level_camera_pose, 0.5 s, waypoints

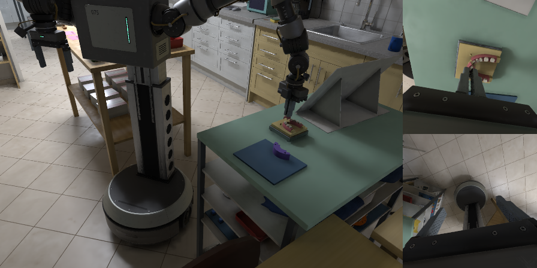R -506 355 976, 0 100 0, -94 0 34, 110. L 358 550 1012, 0 100 0, 51 0 -86, 6. Camera 633, 1 54 84, 100 -2 0
R373589494500600500406500534110 L590637503500600500551500414006

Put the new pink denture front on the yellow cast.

L589639503500600500552500414004
